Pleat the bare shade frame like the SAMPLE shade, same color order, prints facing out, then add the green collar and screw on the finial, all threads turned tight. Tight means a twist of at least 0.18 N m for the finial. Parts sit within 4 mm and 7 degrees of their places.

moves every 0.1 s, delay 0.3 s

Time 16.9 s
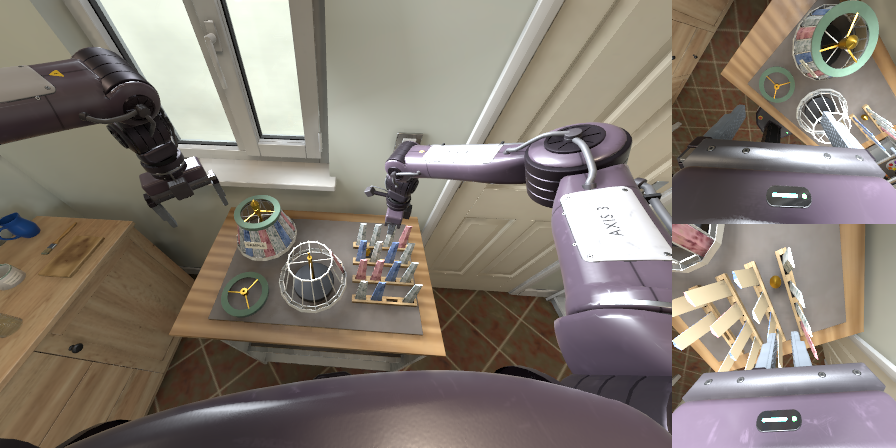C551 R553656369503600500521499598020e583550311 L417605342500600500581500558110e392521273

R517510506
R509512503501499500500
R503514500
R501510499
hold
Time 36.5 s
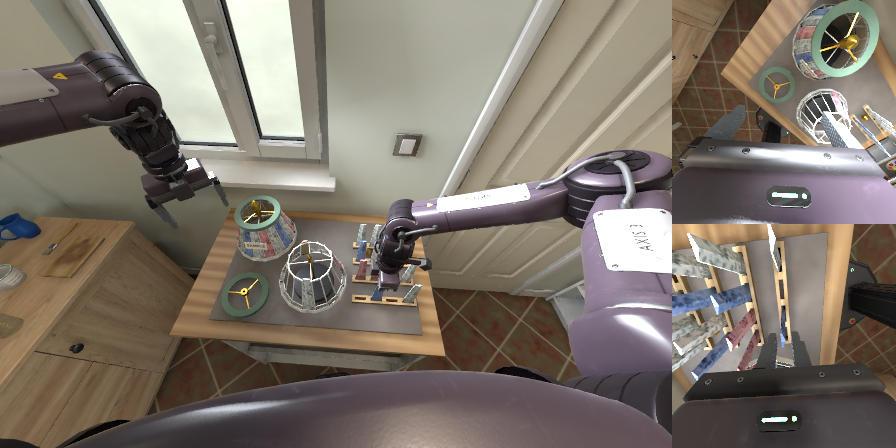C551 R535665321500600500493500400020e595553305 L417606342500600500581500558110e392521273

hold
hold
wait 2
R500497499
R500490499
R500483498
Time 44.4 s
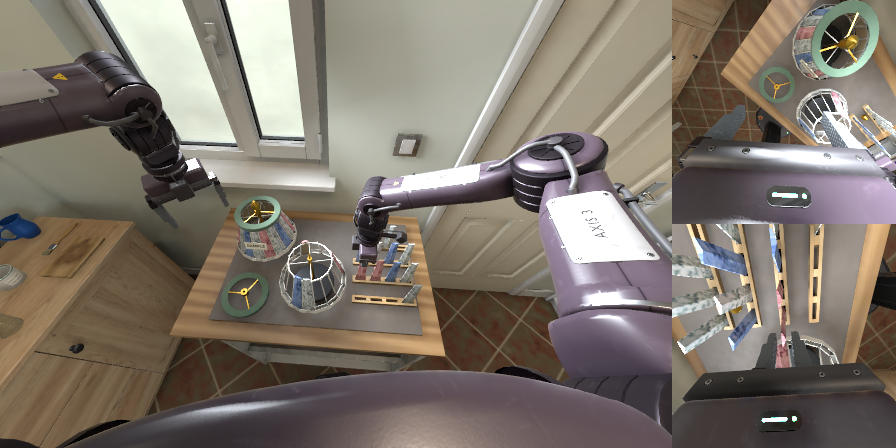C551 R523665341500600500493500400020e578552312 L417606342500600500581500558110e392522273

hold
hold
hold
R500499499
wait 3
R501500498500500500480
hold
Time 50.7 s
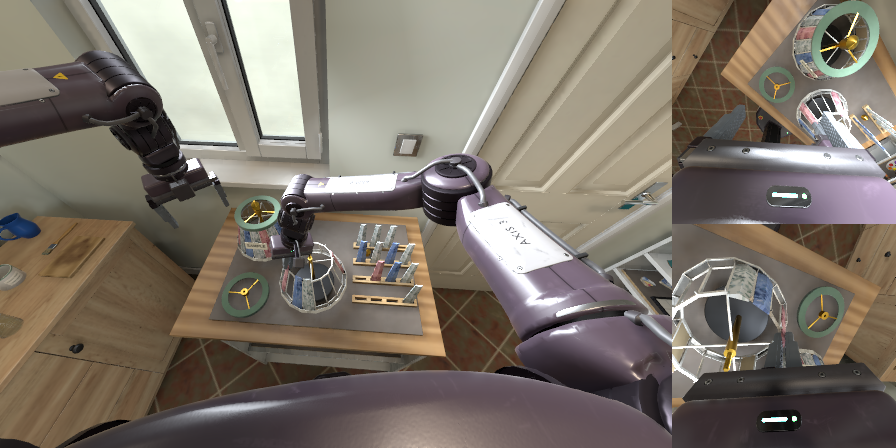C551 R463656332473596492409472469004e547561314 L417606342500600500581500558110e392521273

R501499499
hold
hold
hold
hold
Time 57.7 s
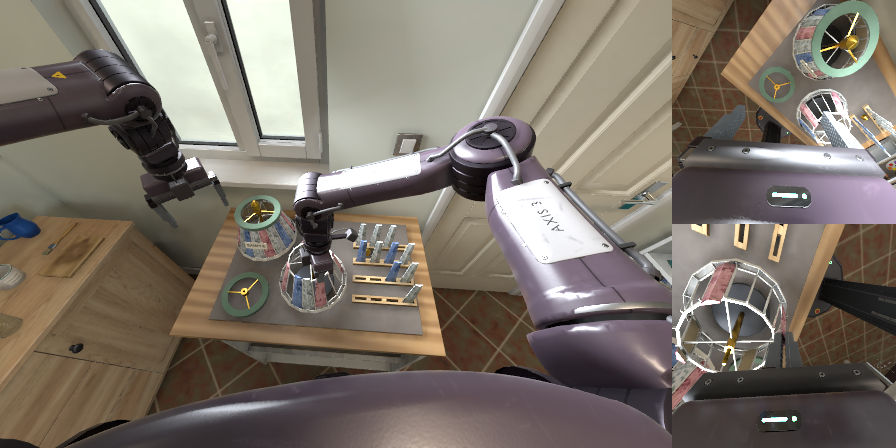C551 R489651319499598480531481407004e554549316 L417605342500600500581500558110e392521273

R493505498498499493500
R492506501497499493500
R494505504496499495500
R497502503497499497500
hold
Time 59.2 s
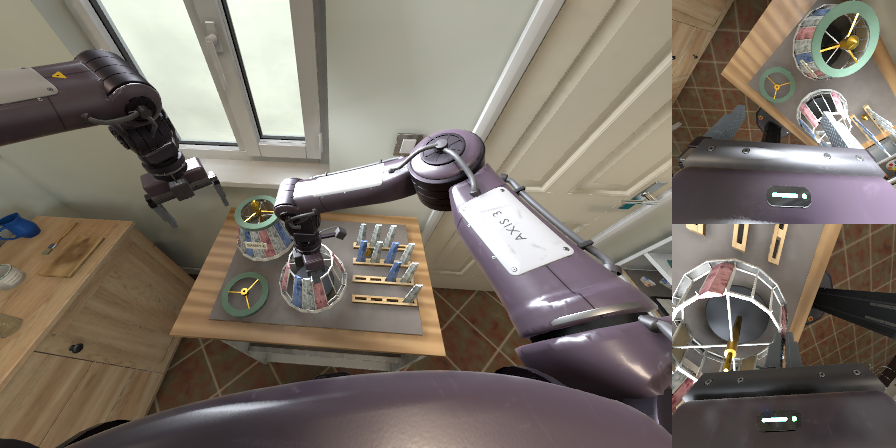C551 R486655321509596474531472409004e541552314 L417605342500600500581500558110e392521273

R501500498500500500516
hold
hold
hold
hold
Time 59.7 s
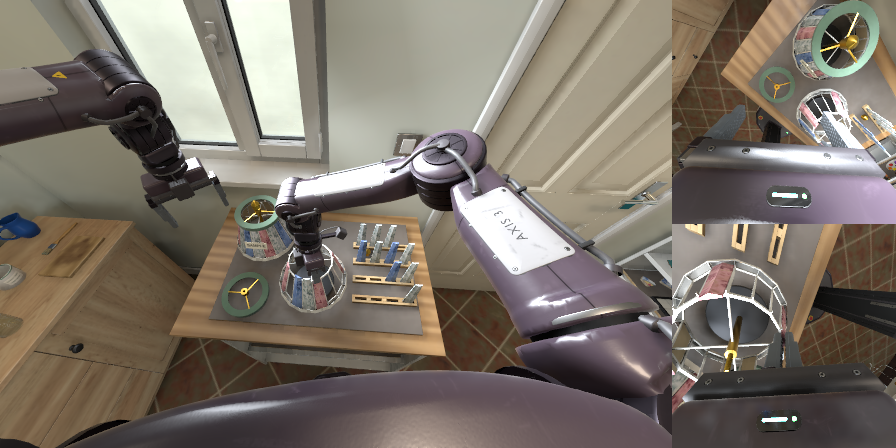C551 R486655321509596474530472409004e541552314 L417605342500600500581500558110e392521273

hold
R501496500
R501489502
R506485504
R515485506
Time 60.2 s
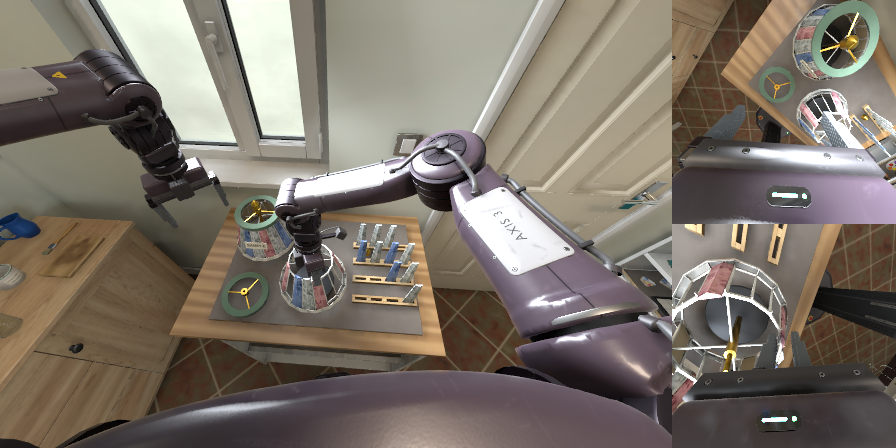C551 R486656321509596474530472409020e541552314 L417605342500600500581500558110e392521273

R531490509502503500500
R547496511505507500500e542490503
R557501513507509500500
R560504513509511501500
R560507513510513501500
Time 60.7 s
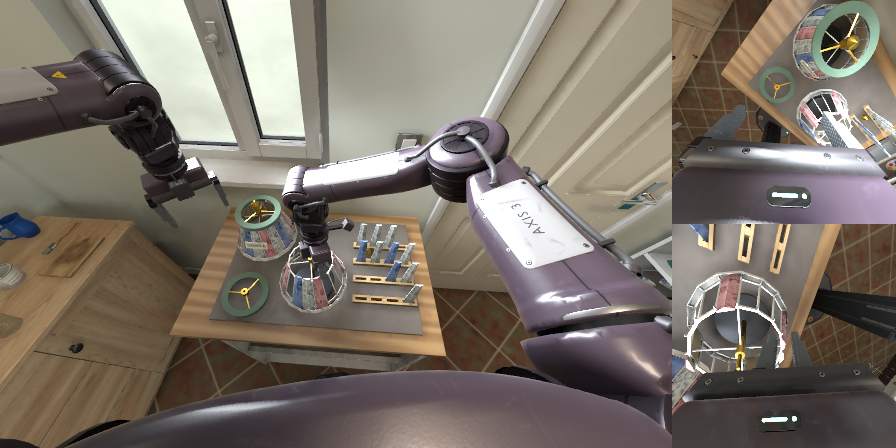C551 R496650325508597476527474407020e555546316 L418606342500600500581500558110e393521273

R559508513510513501500e551498487
R556508513509512501500
R554508513508512501500
R548509512506509501500
R540510510504506501500
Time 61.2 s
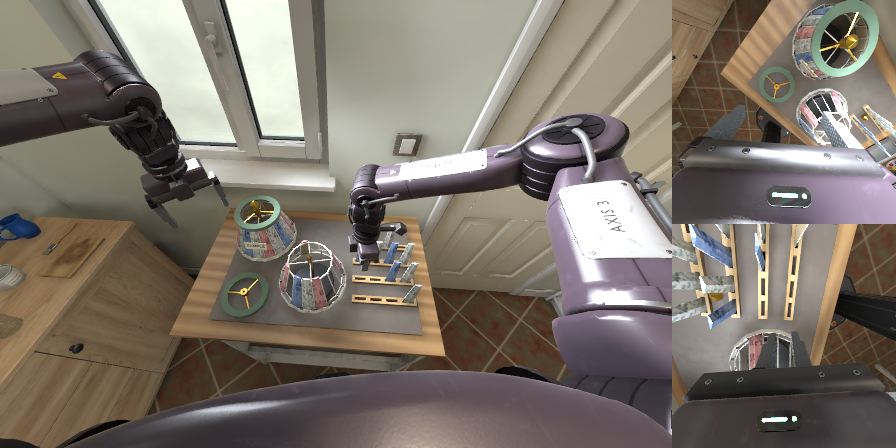C551 R527653333502600492506492401020e585545309 L417606342500600500581500558110e391521273

R530511507e517511490
R518513505501501500500e509514495
R509514502e501511500
R503514500e497511503
R500511499e496511502
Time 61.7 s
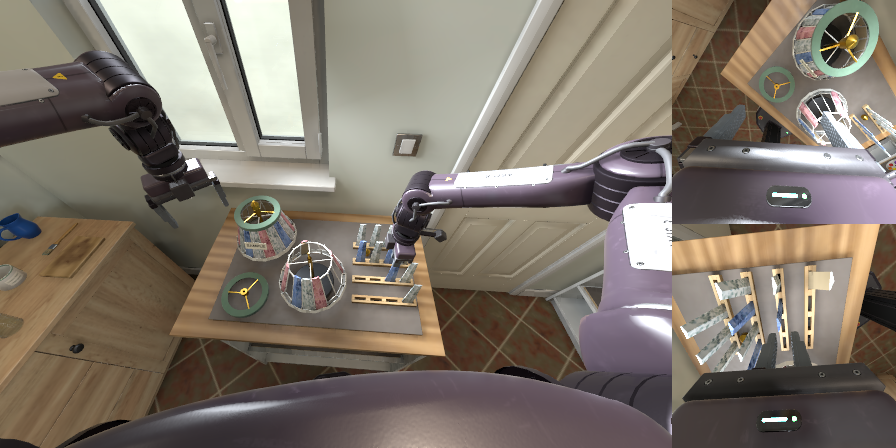C551 R549659339500600500493500400020e599549302 L417605342500600500581500558110e391521273

hold
hold
R500499498
hold
hold
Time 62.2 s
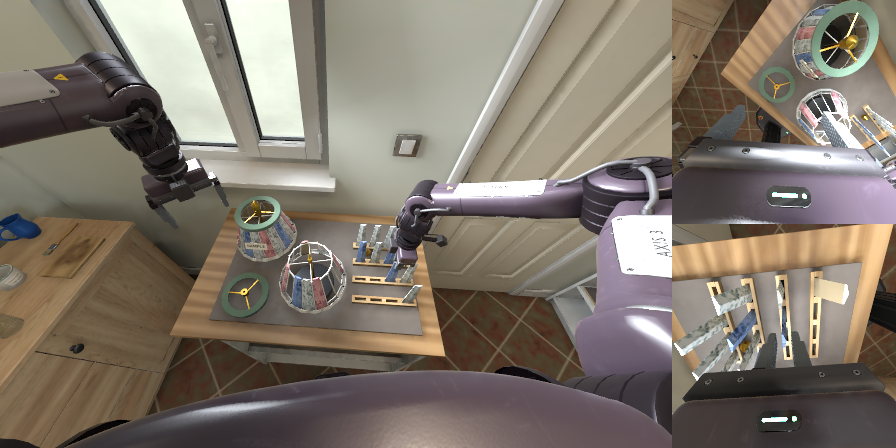C551 R551665339500600500493500400020e599554302 L417606342500600500581500558110e392522273

hold
R499498499
hold
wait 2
R500499498500500500480
hold
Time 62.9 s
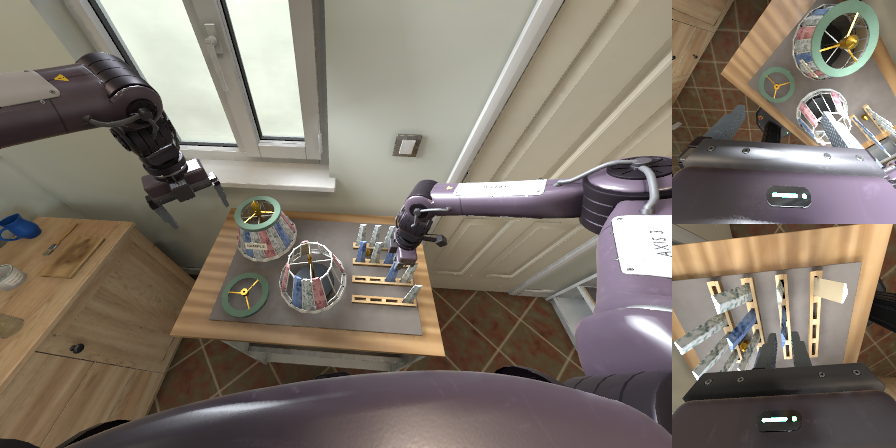C551 R550665339500600500493500400020e599553302 L417606342500600500581500558110e392522273

hold
hold
hold
hold
hold
hold
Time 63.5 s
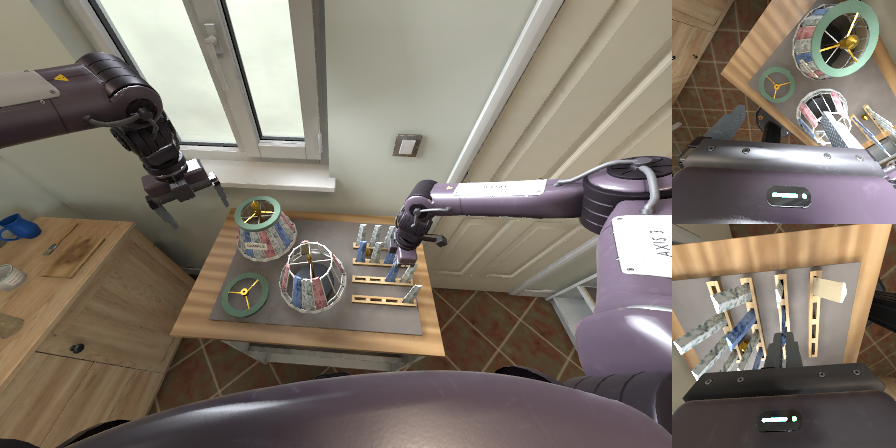C551 R550665339500600500493500400004e599553302 L417606342500600500581500558110e392522273

R500494499
R500487499
R497478499500499500500
R492471497500497500500
R480471496499489499500
R464476495496477498500e467486520
R454482495495469497500e455487525
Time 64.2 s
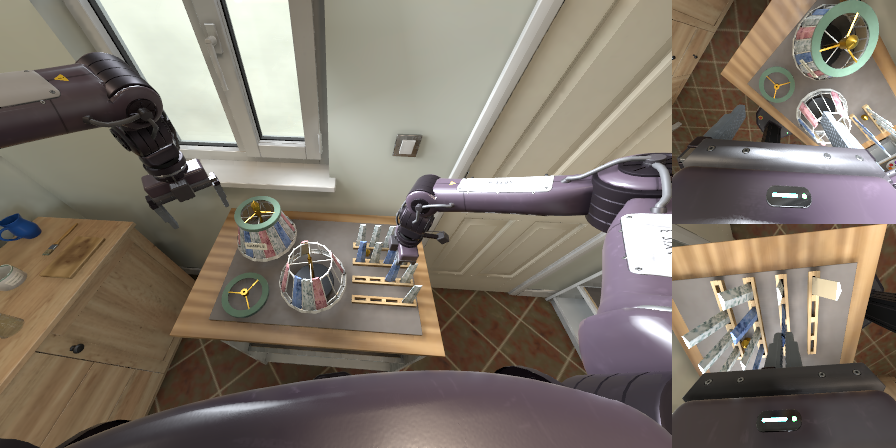C551 R549658339500600500494500400004e601550301 L417606342500600500581500558110e391522273

R452487495494466497500e448491524
R452490494493464498500e447492520
R454492493493464499500e445495516
R456493492493466500500e447495511
R458494492493469501500
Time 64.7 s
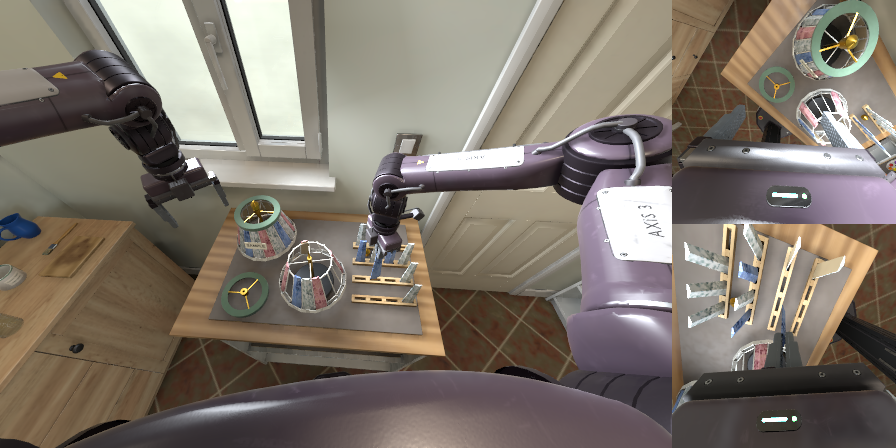C551 R528647337506600493544491410004e579542312 L417606342500600500581500558110e392522273

R463495492494475501500
R469496492496483501500
R477500493498490501500
R485504494499496500500
R493507495499499500500
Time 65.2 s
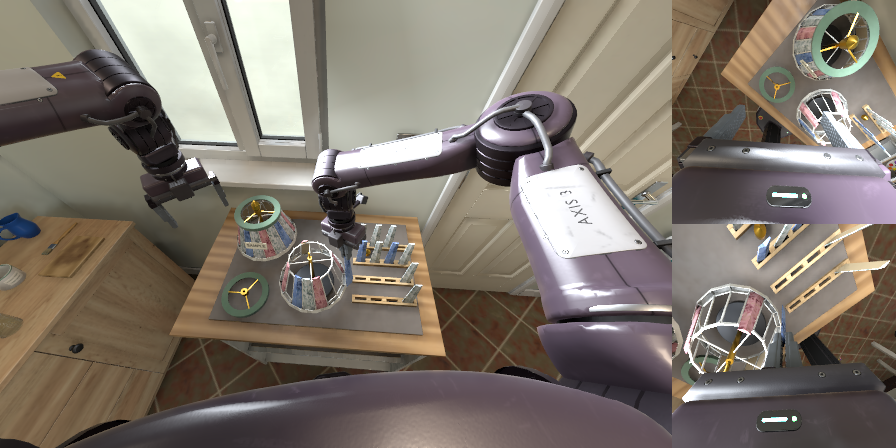C551 R505644333513598485585482450004e554540315 L417605342500600500581500558110e392521273

R500511497
R504513498
R504511498
R503506498
R502503498
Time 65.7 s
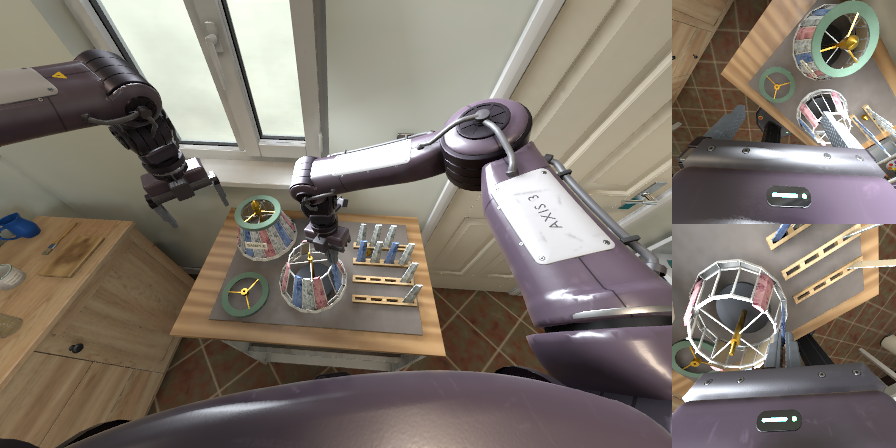C551 R499648331514598484588481456004e549544315 L418605342500600500581500558110e392521273

hold
hold
hold
hold
hold
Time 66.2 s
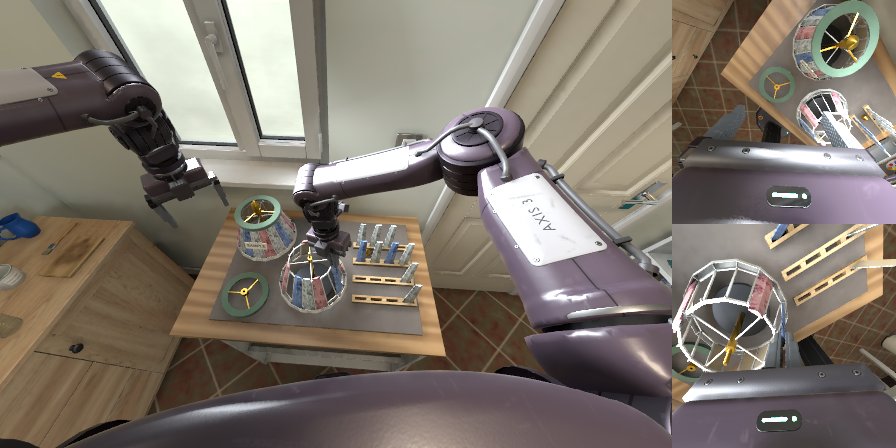C551 R499650331513598484588481456004e549545315 L417606342500600500581500558110e392521273

R502499499
R503499499
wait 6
R501501498
R502504498500499500500
R503505499
R503504500
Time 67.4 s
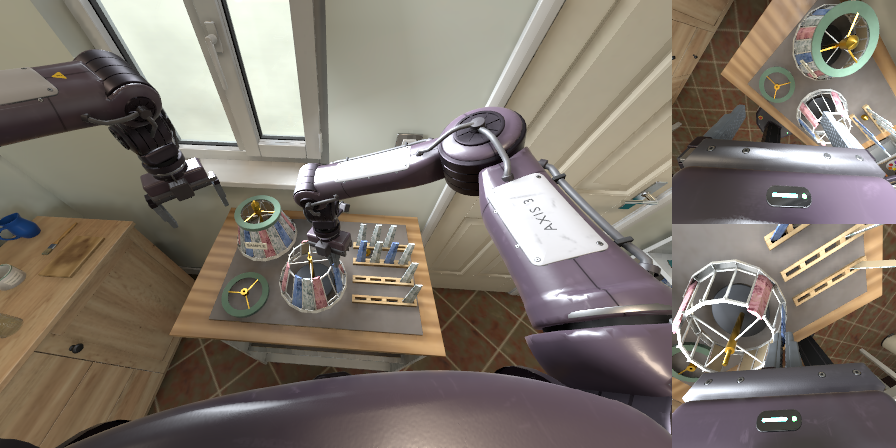C551 R500650331513598484588481456004e550545315 L417606342500600500581500558110e392521273

R500504497502500498500
R495505493504499495500
R493506494503498492500
R492505497500499492500
R495503499
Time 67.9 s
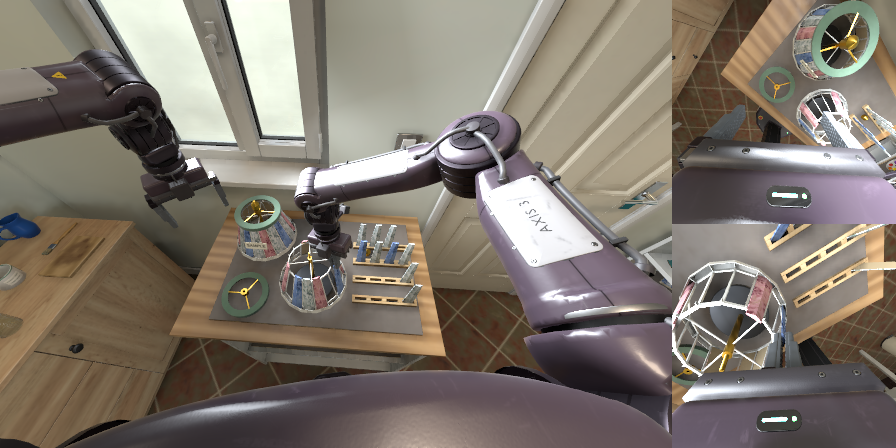C551 R499653330516598486588479456004e546547315 L417605342500600500581500558110e392521273

R500500500500500499500
hold
R503499499
R502500498500500500516
hold
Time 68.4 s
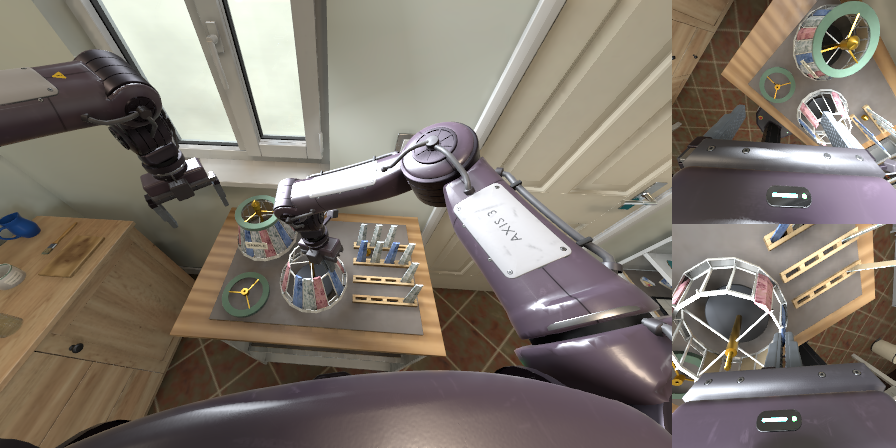C551 R497655330525596487586472457004e539549313 L418606342500600500581500558110e393521273

hold
hold
hold
R502499499
R501498499
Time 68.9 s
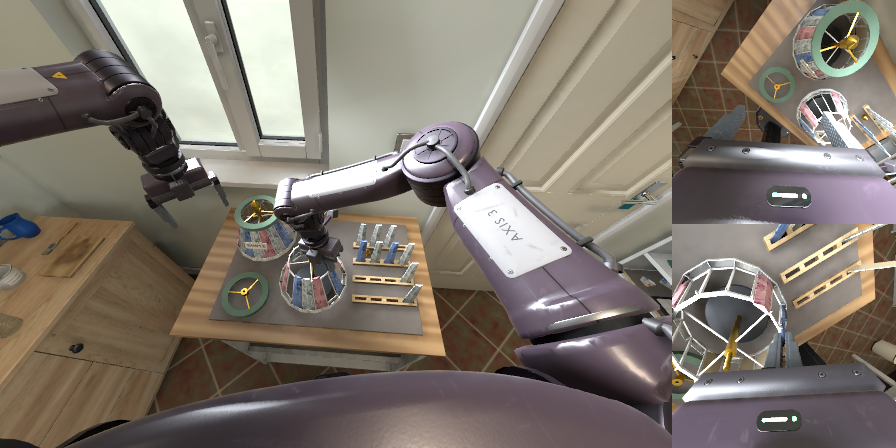C551 R497655330525596487586472457004e538549313 L417606342500600500581500558110e392521273

R499491500
R500485501
R510483502501502500500
R525486504502506501500
R543492506505514502500e546490506
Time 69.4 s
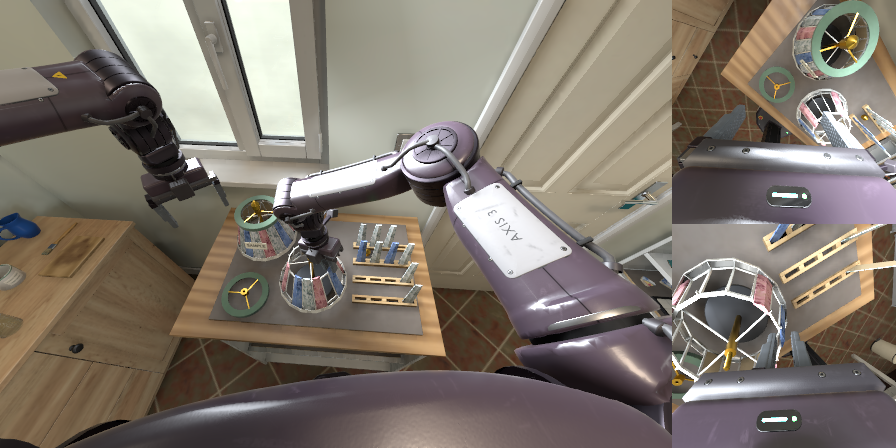C551 R496653330525596487586472457020e538547313 L417605342500600500581500558110e392521273

R557498506508524503500e561493503
R562502506509531503500e569497497
R561505505510535504500e568504491
R559506505509536505500e567506484
R558507505508536506500e564507477
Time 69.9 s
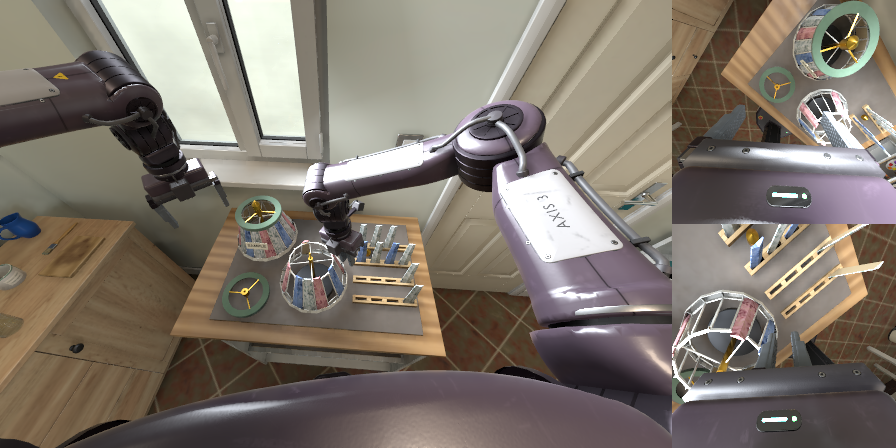C551 R517649333519598490571480433020e566542314 L418606342500600500581500558110e393521273

R558509504507535506500e558509472
R556509504505532505500
R550510503503524504500
R541511502502515503500
R527514501501507501500e515514488
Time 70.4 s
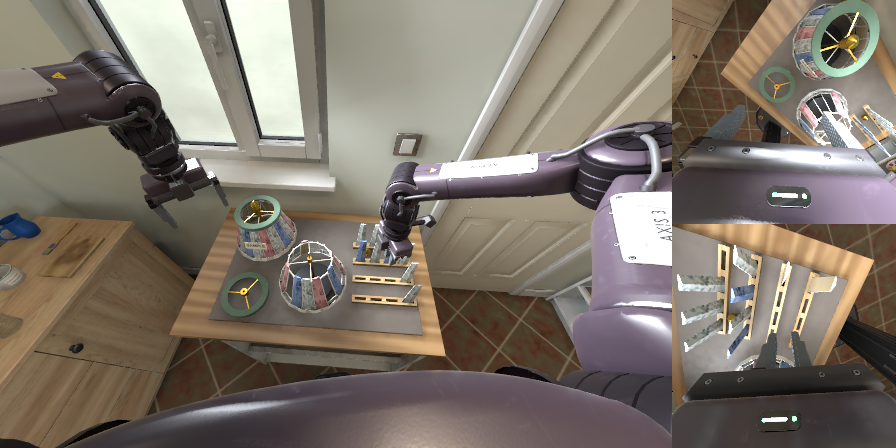C551 R548653337504600498514497401020e601546301 L417605342500600500581500558110e392521273

R514517500501503500500
R505518500
R501515500
R500507499
hold
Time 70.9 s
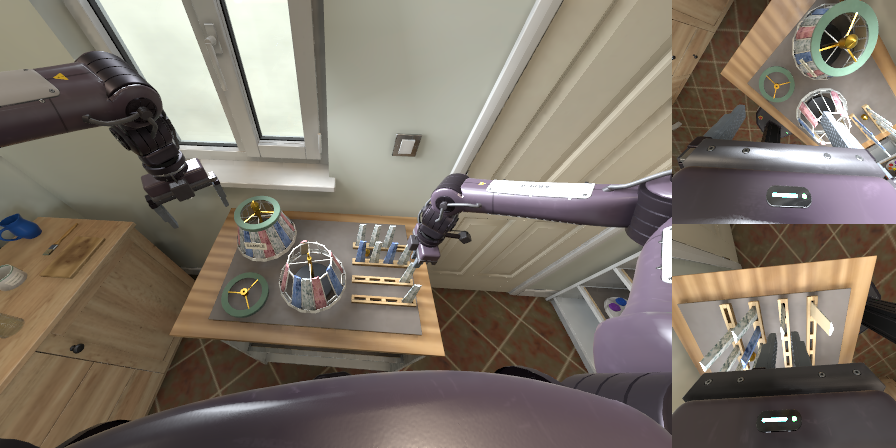C551 R564662338500600500493500400020e608553294 L417606342500600500581500558110e391522273

hold
R500499499
R499499499500500500480
hold
hold
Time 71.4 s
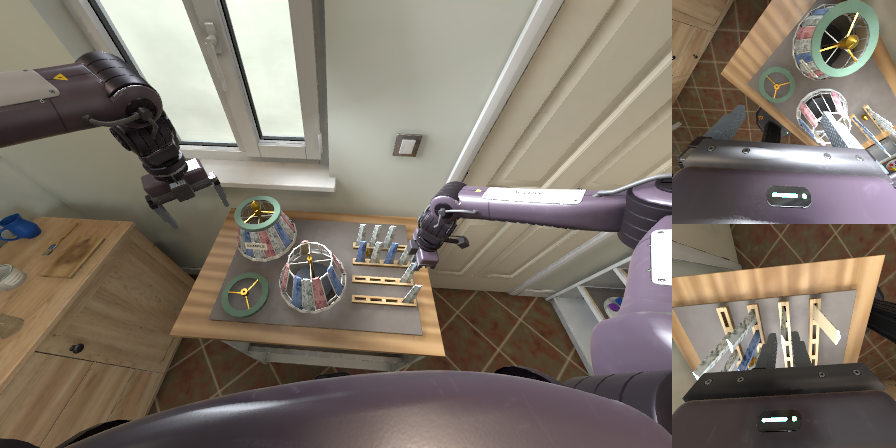C551 R564665338500600500493500400020e608554294 L417606342500600500581500558110e391522273

hold
hold
hold
hold
hold
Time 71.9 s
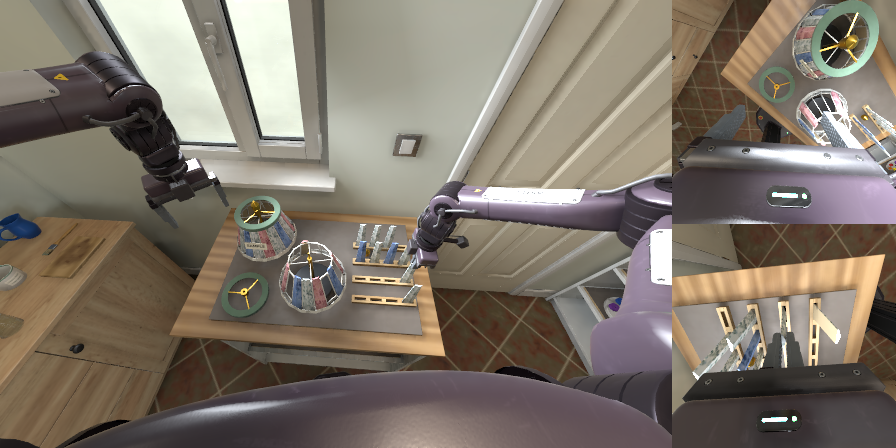C551 R564665338500600500493500400005e608554294 L417606342500600500581500558110e392522273

R500497499
R500490499
R499481499500499500500
R493474498500497500500
R484470499499493499500
R468474499498481497500
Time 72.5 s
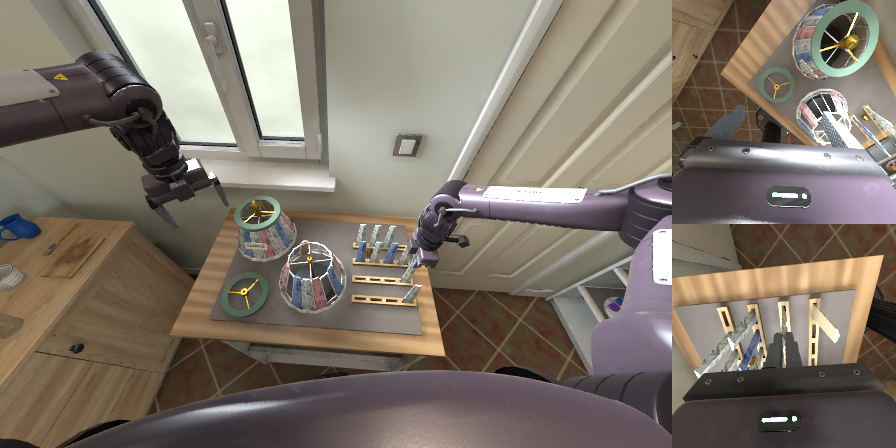C551 R564662338500600500493500400004e609552293 L417606342500600500581500558110e392522273

R454481500497470497500e463486530
R451488501497465496500
R454491501496463496500
R455492500495462497500
R456493499495463498500
